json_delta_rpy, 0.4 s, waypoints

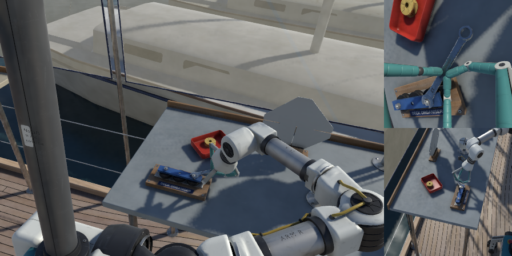R 587 -166 26, 38 28 -88, -72 -51 -47, 4, tips 0 -18 167, 4 -1 166, -4 0 166. Camera -215 -291 855, 77 20 -61, 28 -96 4

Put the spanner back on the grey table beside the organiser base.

{"arm": {"position": {"x": 2.5, "y": 2.4, "z": 0.7}, "rotation": {"roll": 0.2, "pitch": -0.3, "yaw": 2.4}, "grip": 0.04, "thumb": {"thumb_x": 0.0, "thumb_y": 16.6, "thumb_z": -10.1}, "index": {"index_x": -17.7, "index_y": -7.7, "index_z": -12.4}, "middle": {"middle_x": 16.3, "middle_y": -7.4, "middle_z": -11.4}}}
